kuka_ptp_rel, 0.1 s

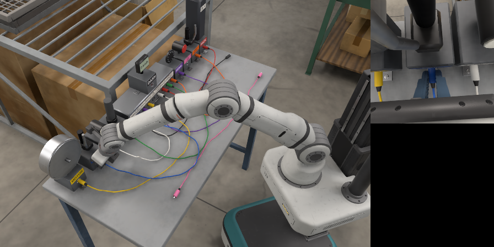R joints 15 50 70 -21 41 46, 771 -246 880, 28 -32 -90, -74 -67 0, 12. Torso joints 431. Base. Camera 711 588 1956, -21 -63 -75, -95 31 0

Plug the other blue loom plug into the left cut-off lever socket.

GRIP(27.7)
